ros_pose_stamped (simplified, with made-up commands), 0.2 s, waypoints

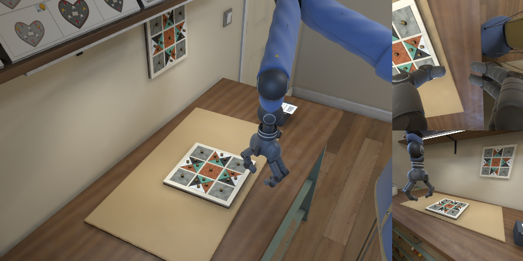R 506 -179 147, 0 -2 -100, -88 48 -1, 48, tips 0 -36 159, 15 35 160, -15 34 160. Base. Camera 444 764 1004, 24 -77 -58, -96 -29 -1
pose: {position: {x: 0.5059, y: -0.1792, z: 0.1469}, orientation: {x: 0.508, y: -0.861, z: 0.007, w: 0.003}}
gripper: {position: 0.0478}
thumb: {thumb_x: 0.0000, thumb_y: -0.0357, thumb_z: 0.1586}
index: {index_x: 0.0152, index_y: 0.0347, index_z: 0.1604}
middle: {middle_x: -0.0152, middle_y: 0.0344, middle_z: 0.1599}
base: {forward: 0.0000, left: 0.0000, turn_left: 0.000}

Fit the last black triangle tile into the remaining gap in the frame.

pose: {position: {x: 0.4906, y: -0.1716, z: 0.1507}, orientation: {x: 0.508, y: -0.861, z: 0.001, w: 0.008}}
gripper: {position: 0.0483}
thumb: {thumb_x: 0.0000, thumb_y: -0.0361, thumb_z: 0.1592}
index: {index_x: 0.0152, index_y: 0.0351, index_z: 0.1605}
middle: {middle_x: -0.0152, middle_y: 0.0345, middle_z: 0.1598}
base: {forward: 0.0000, left: 0.0000, turn_left: 0.001}
